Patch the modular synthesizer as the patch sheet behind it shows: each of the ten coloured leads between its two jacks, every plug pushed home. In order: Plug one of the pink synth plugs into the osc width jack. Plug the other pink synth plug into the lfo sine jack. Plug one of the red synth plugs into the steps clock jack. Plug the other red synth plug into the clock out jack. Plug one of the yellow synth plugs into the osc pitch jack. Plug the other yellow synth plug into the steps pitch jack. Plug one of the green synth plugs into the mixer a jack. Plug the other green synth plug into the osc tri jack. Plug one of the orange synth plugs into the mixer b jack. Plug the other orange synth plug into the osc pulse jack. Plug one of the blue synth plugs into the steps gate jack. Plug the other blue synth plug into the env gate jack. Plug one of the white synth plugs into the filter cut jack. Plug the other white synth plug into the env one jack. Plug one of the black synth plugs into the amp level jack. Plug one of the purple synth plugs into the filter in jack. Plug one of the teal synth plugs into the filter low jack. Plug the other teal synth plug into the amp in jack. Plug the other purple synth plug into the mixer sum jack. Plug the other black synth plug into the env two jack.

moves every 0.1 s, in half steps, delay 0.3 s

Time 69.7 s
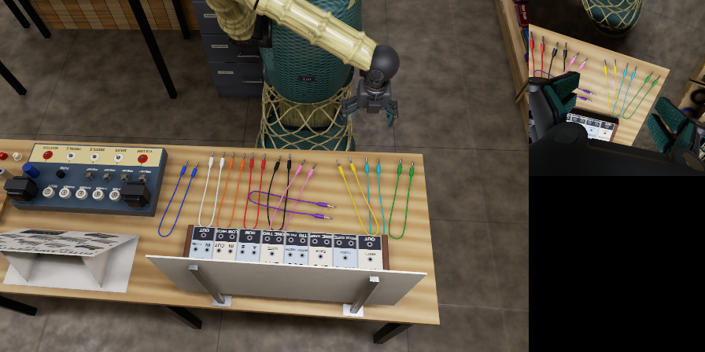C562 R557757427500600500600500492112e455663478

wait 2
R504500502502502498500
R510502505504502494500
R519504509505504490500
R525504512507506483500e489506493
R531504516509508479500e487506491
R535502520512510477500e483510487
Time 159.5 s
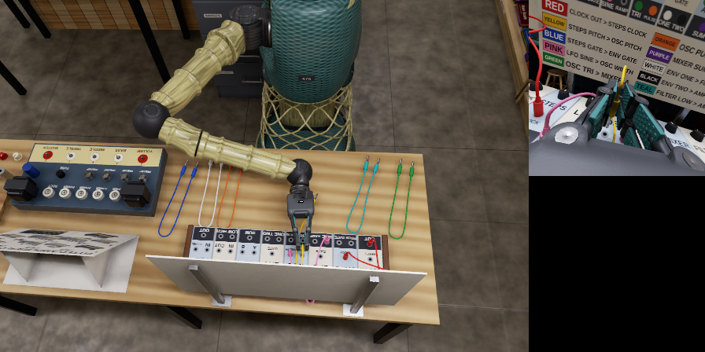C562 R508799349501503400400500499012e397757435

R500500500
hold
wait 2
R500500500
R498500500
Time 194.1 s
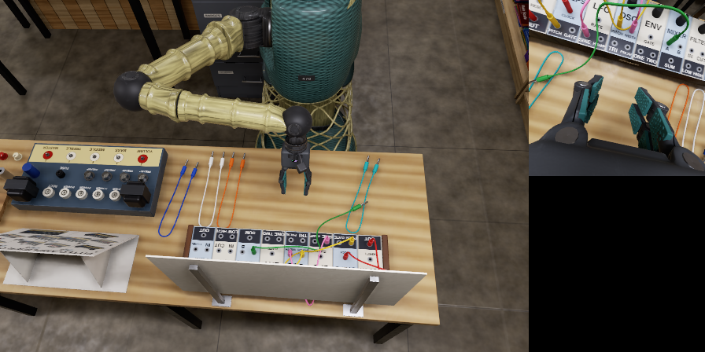C562 R507793393496594467401500513055e390736446

R600500493521556488500
R602506493510556493500
R598514493504556496500
R592534491500552498500e578504472
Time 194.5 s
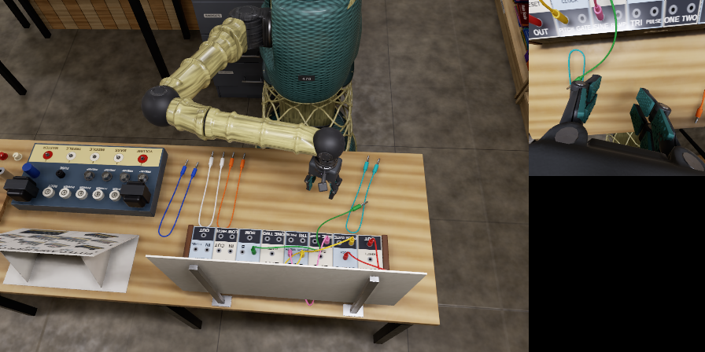C562 R528793392499600499413500549060e412737432

R579556488498546498500e570518473
R557576490498532498500e551528478
R534586494498518500500e529534484
R514582497498508500500e513540487
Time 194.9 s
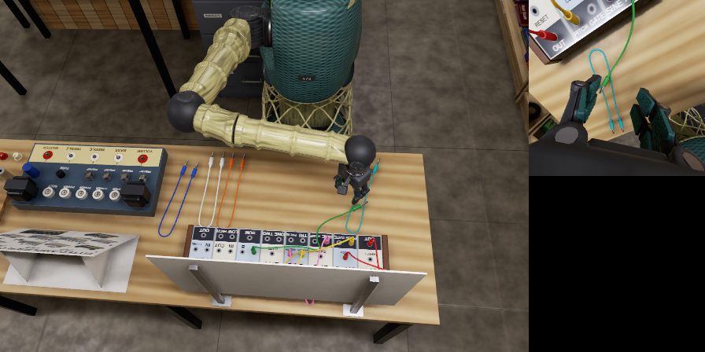C562 R548798390501600502439499579060e431736425

R502568498
R498546500498500498500
R500522500
R500508500
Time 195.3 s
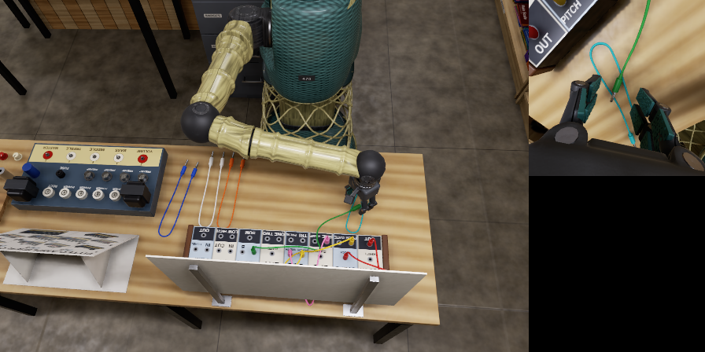C562 R555816389501600502450499587060e439743421

hold
hold
hold
R498500500496500506460
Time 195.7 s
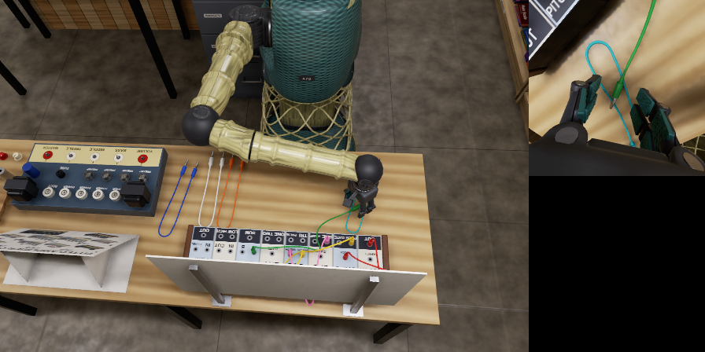C562 R555820389502600501450500587060e439746420

R496504500489502519500
R496506500484504529500
R496506498480506533500
R494506496480506533500
R494506498484504529500
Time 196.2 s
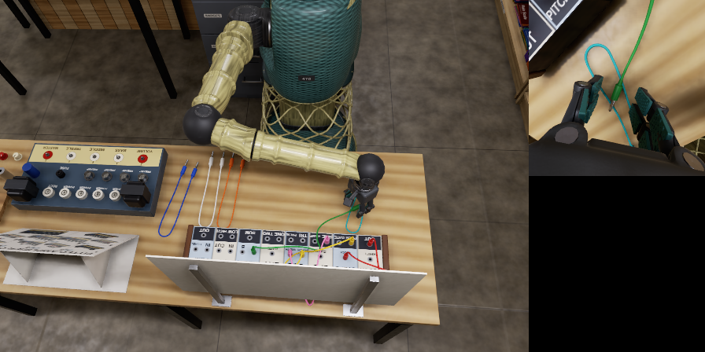C562 R554821389496600498450500587046e442743420

R496506498488502523500
R496508500493502517500
R498508500495502508500
R500508498498500504500
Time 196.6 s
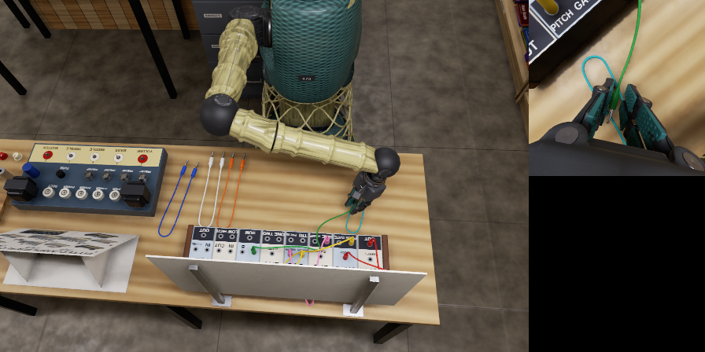C562 R553822388473595485453500589020e455734421

R500508500e502510496
R500510502
R500510502
R500500500
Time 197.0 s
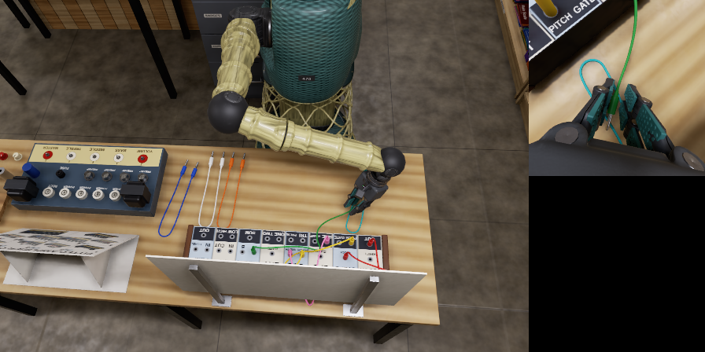C562 R552824388465592482454500589020e461733421

hold
hold
hold
hold
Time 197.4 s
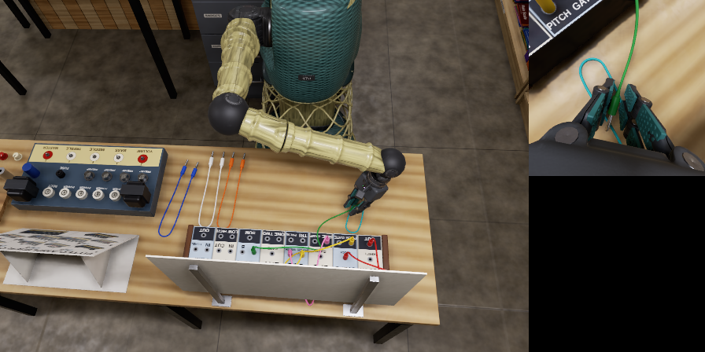C562 R552825388465592482454500589020e460734420

hold
R502500502500500500480
hold
hold
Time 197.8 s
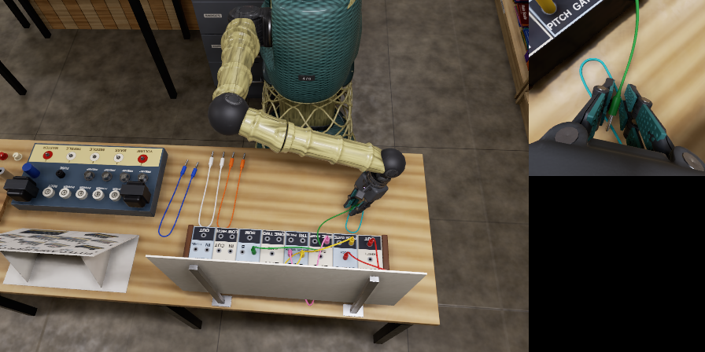C562 R552825388465592482454500589020e460734420

hold
hold
hold
R500492500
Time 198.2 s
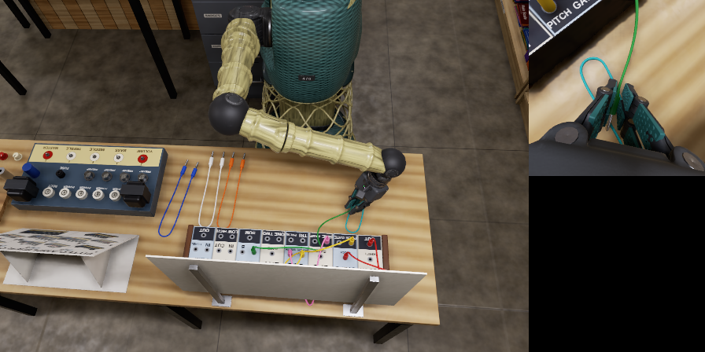C562 R553825388465592482454500589012e461734420

R500480500498500500500
R500452500
R498424502
R494396502500494500500
R486382505500486500500e468444524
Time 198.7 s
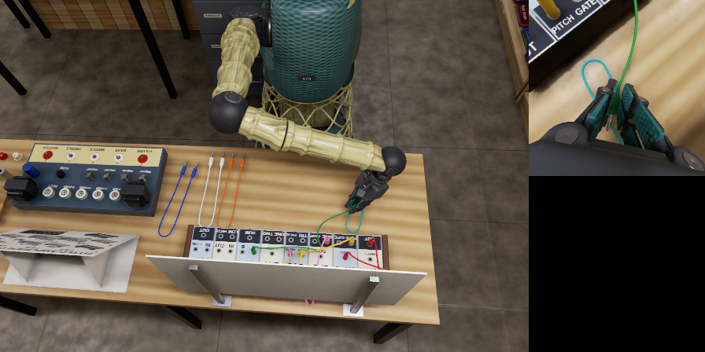C562 R553822388465592482454500589012e460733421

R470392506500474500500
R456416507500460500500
R446448506500448502500
R440476504500444502500
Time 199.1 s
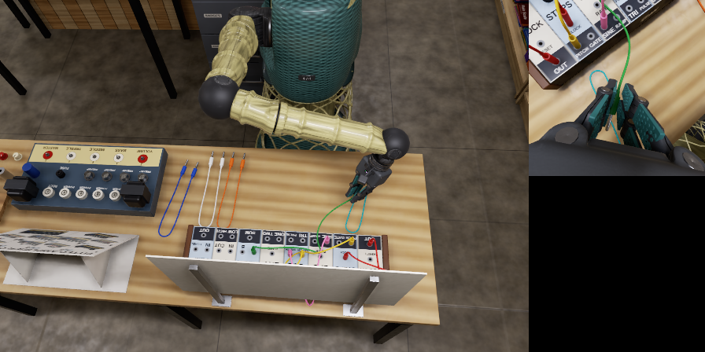C562 R551799389467592478447501585012e456722425

R440492504500442502500
R438498504496440502500e398514525
R440500504486442507500e402512529
R440500502475444510500e404504537
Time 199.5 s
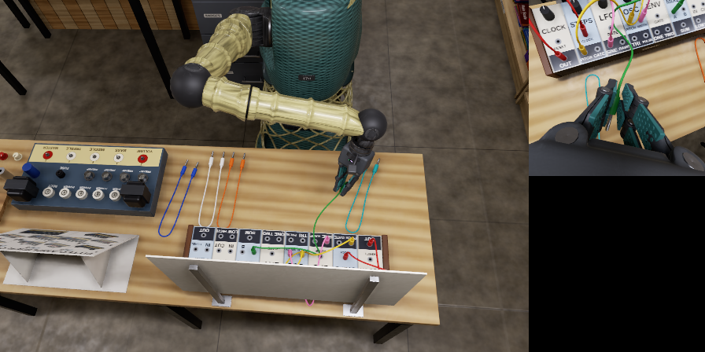C562 R539789390477592467419501558012e438716431

R442498500461450509500e407500543
R442496498450458508500e409504545
R443496486444472506500e422512538
R448496468442484502500
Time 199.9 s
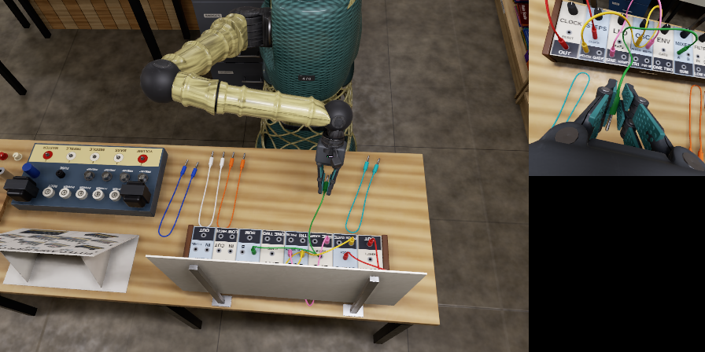C562 R525789390491585448402500518012e417717438

R457498435440494500500
R469496408440500498500
R482502391442500498500
R488510389446500500500
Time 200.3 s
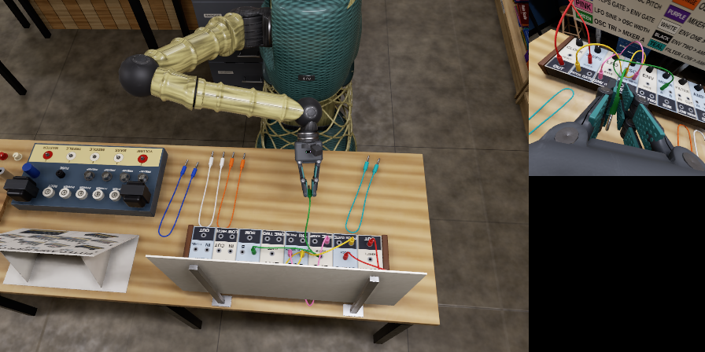C562 R513788385501556417400500499012e400720446

R491528408456502499500
R495546436468500498500
R498554466482500499500
R499552486
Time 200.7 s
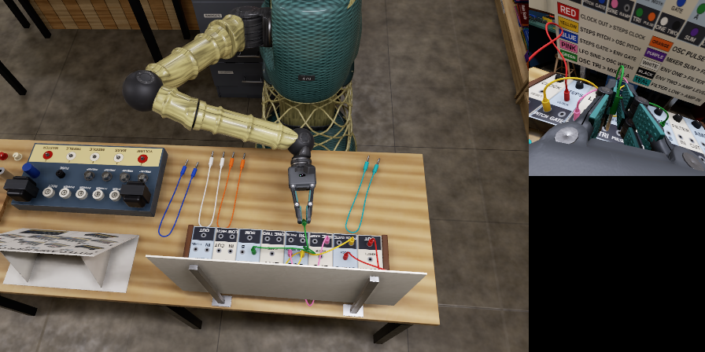C562 R509790363501519402400500499012e399730441

R502536496
R502520498
hold
R500502500
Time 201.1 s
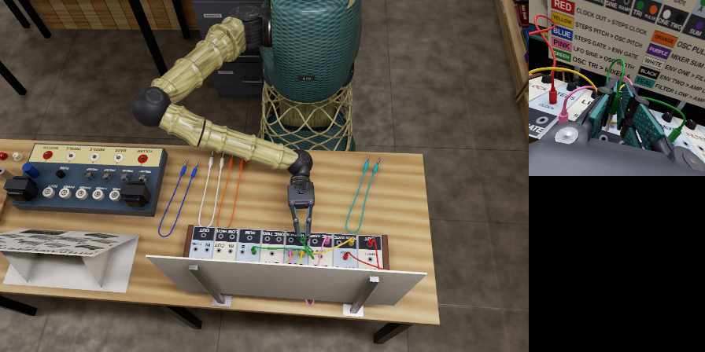C562 R509800357501508400400500499012e402742435

hold
hold
R500502500500500500508
R500508500
R500512500
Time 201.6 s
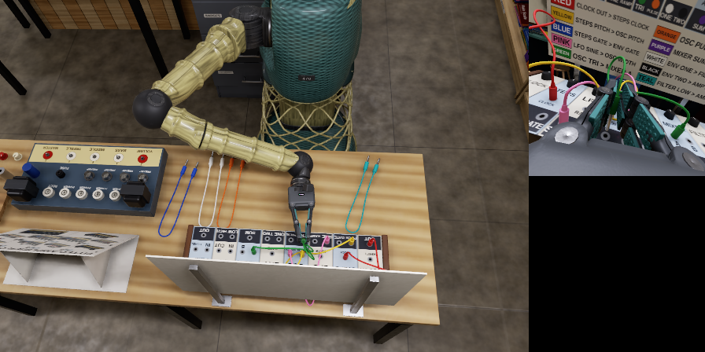C562 R509802356501508400400500499012e403743435

R500512502
R500510502
R500510502
R500510500
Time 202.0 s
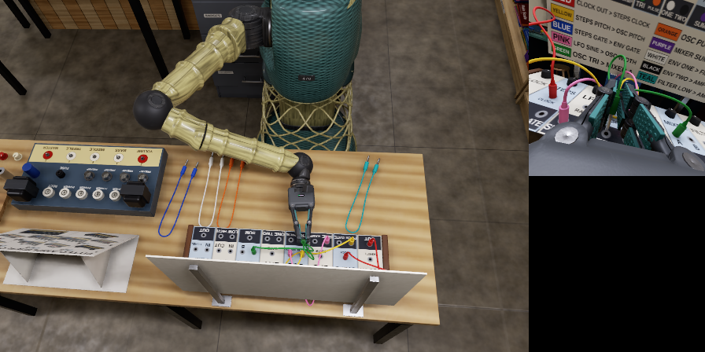C562 R509804356501508400400500499013e403744434

R500510500
R500508500
R500506504
R500506506
